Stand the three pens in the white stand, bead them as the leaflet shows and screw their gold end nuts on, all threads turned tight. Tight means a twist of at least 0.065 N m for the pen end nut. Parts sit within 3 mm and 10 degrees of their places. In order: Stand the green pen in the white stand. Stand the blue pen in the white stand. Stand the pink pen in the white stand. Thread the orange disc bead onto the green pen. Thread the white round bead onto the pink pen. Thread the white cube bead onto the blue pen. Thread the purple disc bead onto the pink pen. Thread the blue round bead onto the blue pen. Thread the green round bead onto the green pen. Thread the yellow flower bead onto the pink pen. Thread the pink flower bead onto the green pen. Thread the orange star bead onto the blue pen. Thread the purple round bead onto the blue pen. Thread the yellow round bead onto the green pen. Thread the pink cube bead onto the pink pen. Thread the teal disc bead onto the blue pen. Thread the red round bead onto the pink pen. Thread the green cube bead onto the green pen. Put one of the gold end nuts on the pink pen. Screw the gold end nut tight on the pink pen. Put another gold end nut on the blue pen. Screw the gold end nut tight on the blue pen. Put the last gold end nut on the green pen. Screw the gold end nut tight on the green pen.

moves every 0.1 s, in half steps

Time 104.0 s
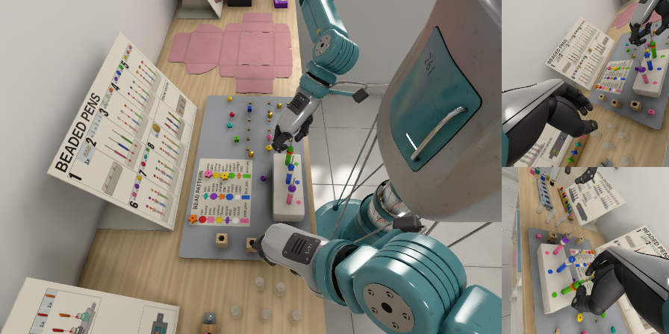C556 R522630352499600500421500438014t518526607i517567608m506543574e542581441 L512612278500600500585501447021t515471625i524436625m507435626e580552212

R488424499
R475436499i500502500
R450462498i500501500
R429490497500498500500
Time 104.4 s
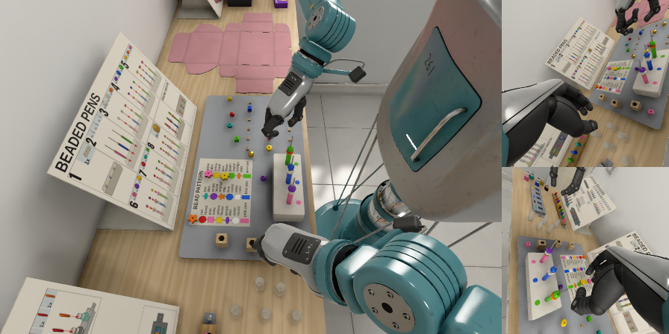C556 R514619352500600500421500438018t517524607i517570608m506543574e538573441 L512612278500600500585501447021t515471625i524436625m507435626e580552212

R416522493
R411548491500498500500
R415568491e492516471
R419578491500498500500
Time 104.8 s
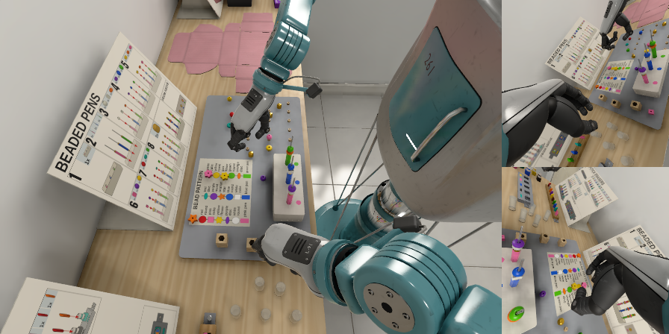C556 R496630350501600501422501437018t517524607i517570608m506543574e536575436 L512612278500600500585500447021t515471625i524436625m507435626e580552212

R427584492
R435590495498498501500
R445588497499498503500
R458582497
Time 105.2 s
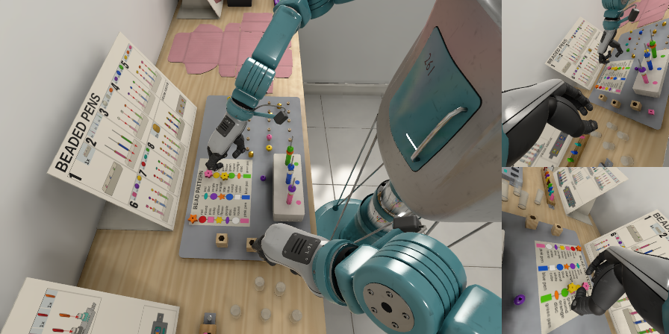C556 R483647349501600500423501436018t517524607i517570608m506543574e536581427 L512612278500600500585500447021t515471625i524436625m507435626e580552212

R474562497
R486540498
R493520499
R498508501
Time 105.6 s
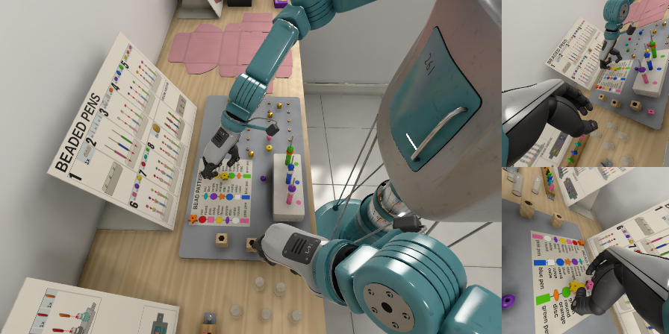C556 R479655348500600500423500436018t517524607i517570608m506543574e536585422 L512612278500600500585500447021t515471625i524436625m507435626e580552212

hold
hold
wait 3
R502502499
hold
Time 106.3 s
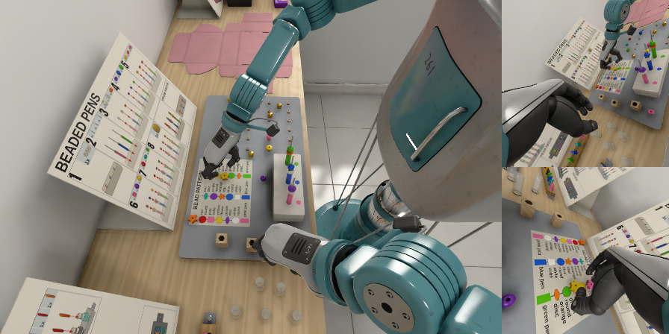C556 R480655348500600500423500436018t517524607i517570608m506543574e536585422 L512612278500600500585500447021t515471625i524436625m507435626e580552212

hold
hold
R500508500498500501500
R500518500
R501530502497500504500
